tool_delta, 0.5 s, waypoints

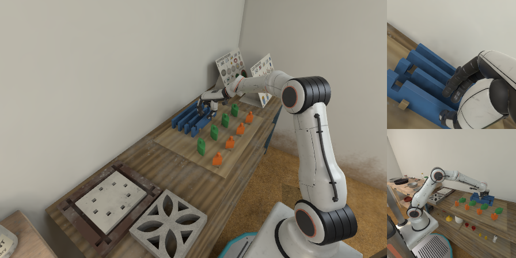R 74 641 935, -15 98 10, -82 -18 54, 24, tips 21 44 176, 34 89 178, 9 89 178, -14 57 94, -30 55 85. Base. Camera 736, 0 63 78, 100 -1 0

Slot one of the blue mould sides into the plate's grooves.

R500496518500500500501t501500500i500500500m500500500r500500500l500500500 B499499500
